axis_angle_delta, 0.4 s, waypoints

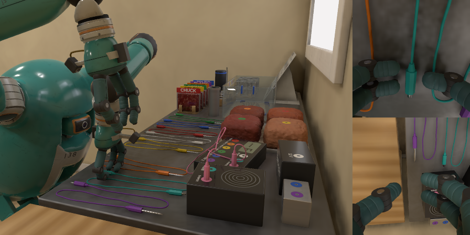R 527 -332 204, 20 7 -98, -4 100 6, 22, tips 0 -20 146, 12 19 147, -12 19 147. L 383 -179 2, -8 4 -100, 10 -99 -5, 23, tips 0 20 129, 12 -20 130, -12 -19 130. Base. Camera 803 -780 346, -34 90 -26, 94 35 -1

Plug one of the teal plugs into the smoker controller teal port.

right position: 0.0 0.0 0.0; gripper: 2.2; thumb: 0.0 0.0 0.0; index: 0.0 0.0 0.0; middle: 0.0 0.0 0.0
left position: 0.1 0.1 -0.1; rotation: 0.09 0.01 -1.00 0.5; gripper: 1.2; thumb: 0.0 -0.6 0.0; index: 0.0 0.5 0.0; middle: 0.0 0.5 0.0
base: 0.0 0.0 0.0
